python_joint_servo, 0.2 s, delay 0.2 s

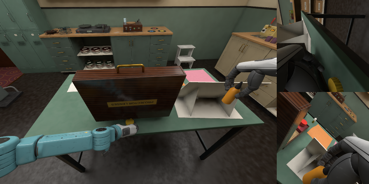R joints 98 90 -66 133 -96 83 -137, 375 -359 354, 0 0 -100, 100 0 0, 24, tips 14 26 124, 21 65 125, 4 66 125. L joints 57 33 -94 107 2 -37 4, 455 16 38, 71 0 -70, 0 100 0, 36, tips 15 -12 124, 15 -82 125, 6 -44 74. Torso joints 372. Base. Head -5 42. Camera 130 -7 595, 74 -6 -67, -9 -100 0
right.servo_j([1.706, 1.577, -1.144, 2.324, -1.682, 1.449, -2.385])
right.gripper.move(0.024)
right.move_thumb(0.014, 0.026, 0.124)
right.move_index(0.021, 0.065, 0.125)
right.move_middle(0.004, 0.066, 0.125)
left.servo_j([0.989, 0.574, -1.646, 1.873, 0.039, -0.647, 0.067])
left.gripper.move(0.036)
left.move_thumb(0.015, -0.012, 0.124)
left.move_index(0.015, -0.082, 0.125)
left.move_middle(0.006, -0.044, 0.074)
torso.move(0.372)
base.move(0.000, 0.000, 0.000)
head.move(-0.086, 0.734)

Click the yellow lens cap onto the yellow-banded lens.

right.gripper.move(0.009)
right.move_thumb(0.014, 0.033, 0.123)
right.move_index(0.020, 0.062, 0.124)
right.move_middle(0.004, 0.062, 0.124)
left.servo_j([0.989, 0.562, -1.644, 1.827, 0.044, -0.615, 0.064])
left.gripper.move(0.042)
left.move_thumb(0.015, -0.008, 0.124)
left.move_index(0.015, -0.087, 0.125)
head.move(-0.084, 0.733)
